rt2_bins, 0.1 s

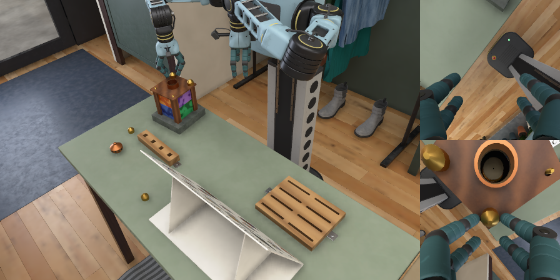R 353 -229 165, -1 -1 -100, 85 -52 0, 27, tips 18 -21 131, 19 22 131, -19 21 131, -19 -22 131. L 252 52 251, 0 0 -100, -78 -63 0, 79, tips 19 48 131, 19 -48 131, -19 -48 131, -19 48 131. Base. Camera 988 817 895, -44 -59 -67, -75 66 -10

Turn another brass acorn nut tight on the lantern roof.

0 128 128 128 128 128 128 192 128 128 128 128 128 128 128 128 128 128 128 128 128 128 128 128 128 128 73 128 128 128 128 128 128 128 128 128 128 128 128 128 128 128
